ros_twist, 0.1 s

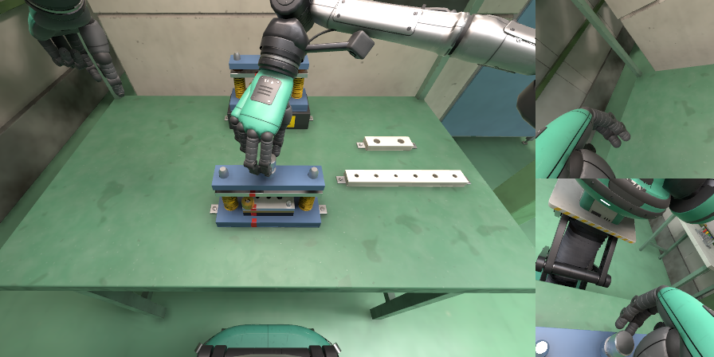R 408 -3 177, -2 -1 -100, -89 46 1, 32, tips 15 23 125, 24 71 126, 6 70 126, -10 40 66, -22 39 59. L 522 284 260, -1 1 -100, -71 -71 0, 62, tips 15 -8 124, 23 -85 125, 6 -86 126, -10 -40 66, -21 -39 60. Base. Head 0 44. Camera 137 0 464, 62 0 -78, 0 -100 0

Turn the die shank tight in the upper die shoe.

right_twist: {linear: {x: 0.003, y: 0.003, z: 0.000}, angular: {x: 0.00, y: 0.00, z: 2.13}}
right_gripper: {position: 0.032}
right_thumb: {thumb_x: 0.000, thumb_y: 0.000, thumb_z: 0.000}
right_index: {index_x: 0.000, index_y: 0.000, index_z: 0.000}
right_middle: {middle_x: 0.000, middle_y: 0.000, middle_z: 0.000}
right_ring: {ring_x: 0.000, ring_y: 0.000, ring_z: 0.000}
right_little: {little_x: 0.000, little_y: 0.000, little_z: 0.000}
left_twist: {linear: {x: 0.000, y: 0.000, z: 0.000}, angular: {x: 0.00, y: 0.00, z: 0.00}}
left_gripper: {position: 0.062}
left_thumb: {thumb_x: 0.000, thumb_y: 0.000, thumb_z: 0.000}
left_index: {index_x: 0.000, index_y: 0.000, index_z: 0.000}
left_middle: {middle_x: 0.000, middle_y: 0.000, middle_z: 0.000}
left_ring: {ring_x: 0.000, ring_y: 0.000, ring_z: 0.000}
left_little: {little_x: 0.000, little_y: 0.000, little_z: 0.000}
cmd_vel: {linear: {x: 0.000, y: 0.000}, angular: {z: 0.00}}
head: {pan: 0.00, tilt: 0.00}
